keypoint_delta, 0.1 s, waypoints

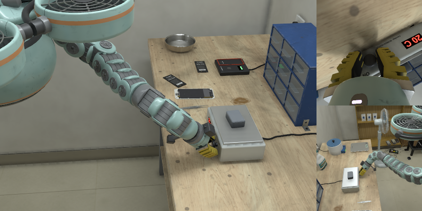R 169 786 928, 59 74 34, -9 -35 93, 26. Camera 1723, 0 56 83, 100 0 0

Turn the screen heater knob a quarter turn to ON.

R503502495496496521498499501
